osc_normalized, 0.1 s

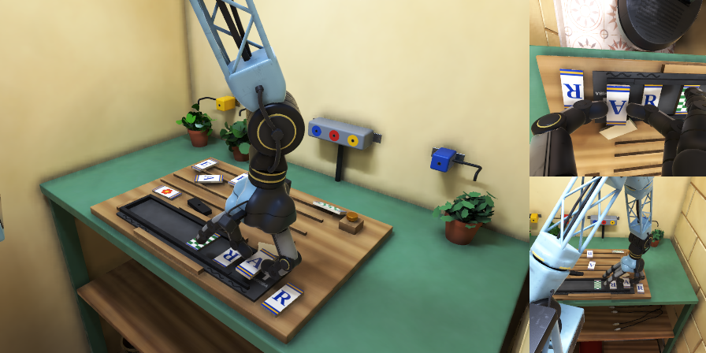R 530 -226 874, -5 11 -99, -28 95 12, 27, tips 0 -27 158, 30 113 166, 0 23 161, -30 112 166. Camera 231 -704 1330, 49 75 -45, 84 -55 1

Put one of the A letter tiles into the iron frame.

[-0.001, -0.006, -0.013, 0.005, 0.012, -0.012, 0.84, 0.000, 0.000, 0.000, 0.000, 0.000, 0.000, 0.000, 0.007, 0.001, 0.000, 0.007, -0.001]
